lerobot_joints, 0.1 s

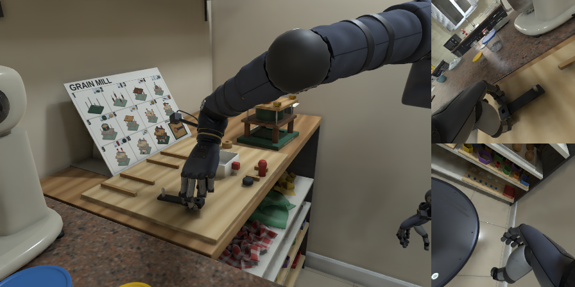R joints -24 11 -7 50 26 -10 -13, 96 -290 488, -37 0 -93, 93 0 -37, 60, tips 15 9 125, 21 84 126, 4 85 125, -12 85 122, -28 87 109. L joints 52 81 -78 97 56 -94 142, 362 579 928, 0 0 -100, 49 -87 0, 38, tips 15 -20 124, 23 -73 125, 6 -73 125, -10 -40 66, -21 -39 60. Torso joints 799. Camera -155 956 1308, 71 -61 -35, -65 -76 -1
{"right_j1.pos": -24.0, "right_j2.pos": 11.5, "right_j3.pos": -6.7, "right_j4.pos": 49.7, "right_j5.pos": 26.3, "right_j6.pos": -10.4, "right_j7.pos": -13.3, "right_grip.pos": 63, "right_thumb_x.pos": 15.0, "right_thumb_y.pos": 9.2, "right_thumb_z.pos": 124.5, "right_index_x.pos": 21.0, "right_index_y.pos": 84.4, "right_index_z.pos": 125.7, "right_middle_x.pos": 4.1, "right_middle_y.pos": 84.7, "right_middle_z.pos": 125.4, "right_ring_x.pos": -12.4, "right_ring_y.pos": 84.9, "right_ring_z.pos": 121.7, "right_little_x.pos": -27.5, "right_little_y.pos": 86.7, "right_little_z.pos": 109.4, "left_j1.pos": 51.6, "left_j2.pos": 80.8, "left_j3.pos": -78.3, "left_j4.pos": 97.2, "left_j5.pos": 55.9, "left_j6.pos": -93.5, "left_j7.pos": 141.8, "left_grip.pos": 39, "left_thumb_x.pos": 15.1, "left_thumb_y.pos": -20.4, "left_thumb_z.pos": 123.9, "left_index_x.pos": 23.4, "left_index_y.pos": -73.2, "left_index_z.pos": 125.3, "left_middle_x.pos": 6.5, "left_middle_y.pos": -72.7, "left_middle_z.pos": 124.9, "left_ring_x.pos": -9.9, "left_ring_y.pos": -40.2, "left_ring_z.pos": 66.3, "left_little_x.pos": -20.9, "left_little_y.pos": -39.2, "left_little_z.pos": 59.5, "t1.pos": 799.3}

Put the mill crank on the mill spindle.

{"right_j1.pos": -24.0, "right_j2.pos": 11.5, "right_j3.pos": -6.7, "right_j4.pos": 49.7, "right_j5.pos": 26.3, "right_j6.pos": -10.4, "right_j7.pos": -13.3, "right_grip.pos": 63, "right_thumb_x.pos": 15.2, "right_thumb_y.pos": 9.0, "right_thumb_z.pos": 124.5, "right_index_x.pos": 21.0, "right_index_y.pos": 83.7, "right_index_z.pos": 125.6, "right_middle_x.pos": 4.0, "right_middle_y.pos": 84.2, "right_middle_z.pos": 125.4, "right_ring_x.pos": -12.5, "right_ring_y.pos": 85.4, "right_ring_z.pos": 121.7, "right_little_x.pos": -27.5, "right_little_y.pos": 86.5, "right_little_z.pos": 109.4, "left_j1.pos": 51.6, "left_j2.pos": 80.8, "left_j3.pos": -78.3, "left_j4.pos": 97.3, "left_j5.pos": 55.9, "left_j6.pos": -93.5, "left_j7.pos": 141.8, "left_grip.pos": 37, "left_thumb_x.pos": 15.2, "left_thumb_y.pos": -23.8, "left_thumb_z.pos": 123.9, "left_index_x.pos": 23.4, "left_index_y.pos": -69.3, "left_index_z.pos": 125.4, "left_middle_x.pos": 6.5, "left_middle_y.pos": -68.8, "left_middle_z.pos": 124.9, "left_ring_x.pos": -9.9, "left_ring_y.pos": -40.2, "left_ring_z.pos": 66.7, "left_little_x.pos": -20.7, "left_little_y.pos": -39.3, "left_little_z.pos": 59.5, "t1.pos": 799.3}
